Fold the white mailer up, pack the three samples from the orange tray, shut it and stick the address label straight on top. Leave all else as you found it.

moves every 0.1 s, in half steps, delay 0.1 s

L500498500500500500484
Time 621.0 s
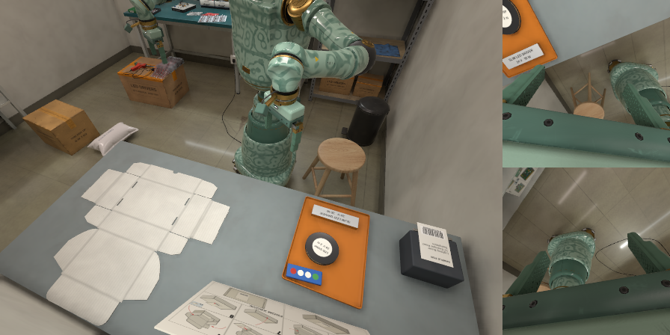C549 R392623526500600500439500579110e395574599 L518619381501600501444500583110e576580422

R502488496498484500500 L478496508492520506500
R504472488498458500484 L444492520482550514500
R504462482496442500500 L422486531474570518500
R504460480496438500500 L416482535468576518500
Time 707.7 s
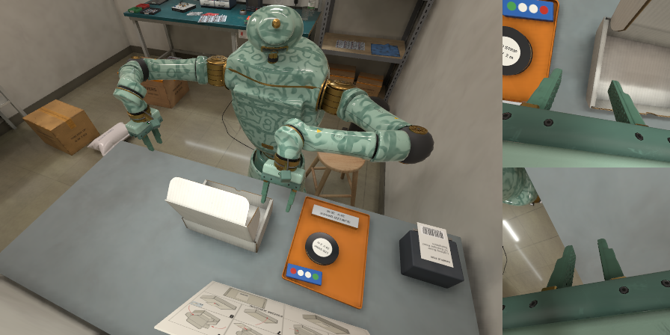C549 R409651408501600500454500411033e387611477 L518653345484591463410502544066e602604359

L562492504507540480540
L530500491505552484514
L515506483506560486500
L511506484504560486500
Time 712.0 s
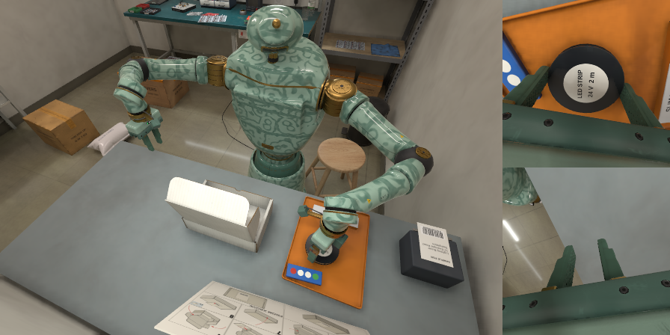C549 R409651408501600500454500411033e387610477 L549679324499600500571501570099e611627363

L496418508500498500500
L469420531500480500500
L440438558502462500500
L424448573502454500500
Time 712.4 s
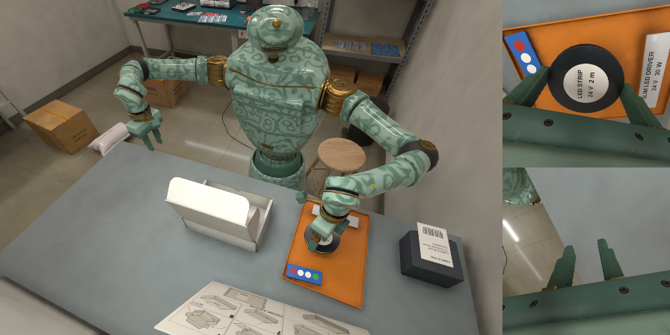C549 R409651408501600500454500411033e387610477 L545665328499600499564501577099e611621362

L422452575502454500500
L416460571502462500500
L410470563502474500500
L402484557502486500500
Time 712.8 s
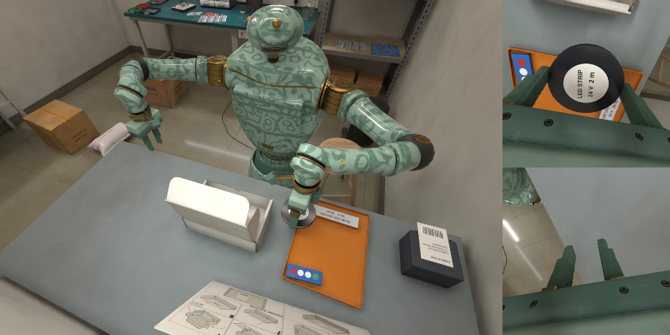C549 R409651408501600500454500411033e387610477 L528656343500600499538501592099e601612358

L398494551
L395498540
L397500521
L398504489
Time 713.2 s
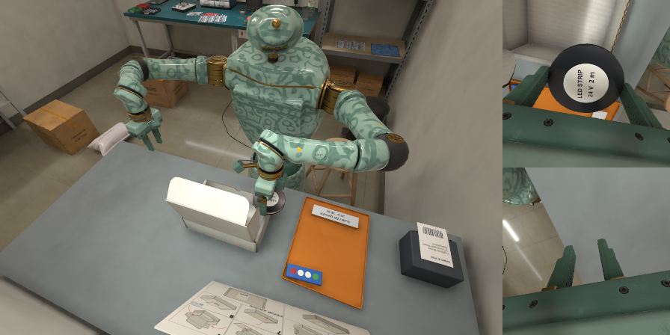C549 R409651408501600500454500411033e387610477 L506655352501600500535500594099e582607354

L405514465
L437536466
L471562481
L494586492
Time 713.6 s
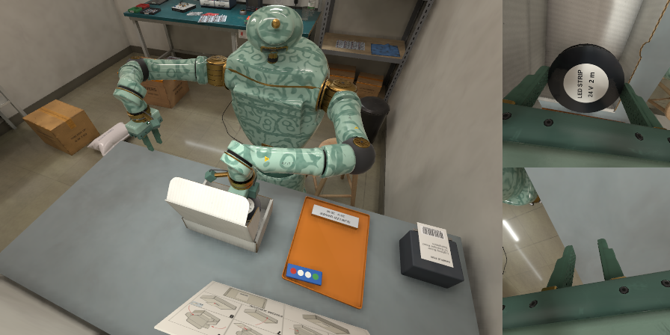C549 R409651408501600500454500411033e387610477 L490660347501600500535500594099e563610354

L500598498
L500578500
L500548500
L502530500
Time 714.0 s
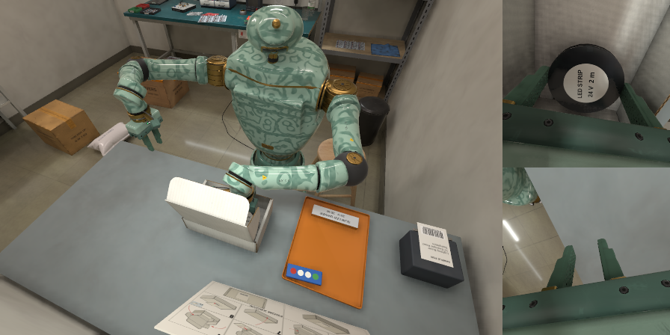C549 R409651408501600500454500411033e387610477 L489678347500600500535500594099e562623353

L502524500
L502516500
L500504500500500500510
hold
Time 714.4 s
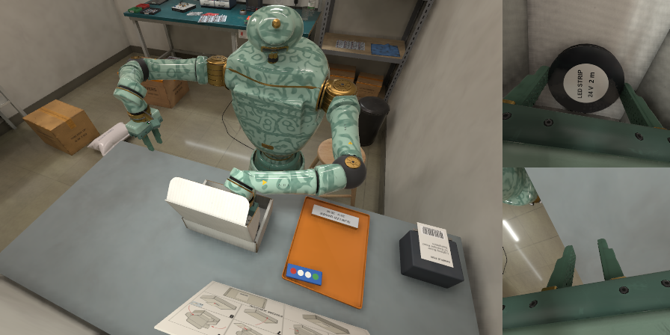C549 R409651408501600499454500411033e387610477 L489682347500600500535501594104e562625354

hold
hold
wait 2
L502462502
L502420502
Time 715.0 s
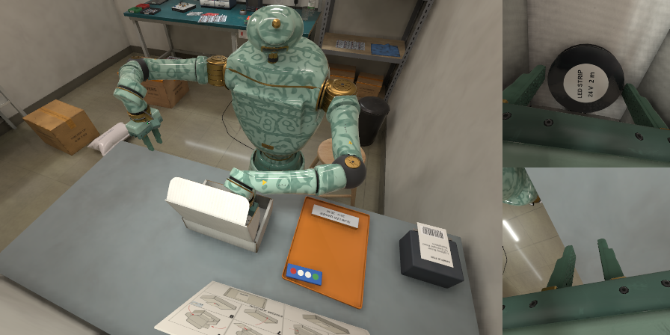C549 R409651408501600500454500411033e387611477 L489681347500600500535500594109e562623353

L504390508
L509384520
L528406545502500506500
L552438560504500512500
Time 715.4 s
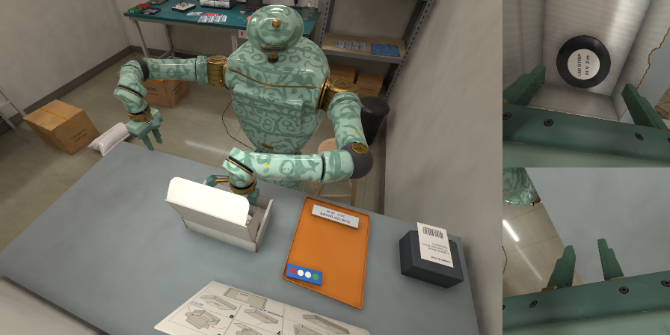C549 R409651408501600500454500411033e387610477 L490662348499600499535501594109e563612353

L585472535504500506500
L610492498502500496460
L617504472500500492460
L613508458498500492460
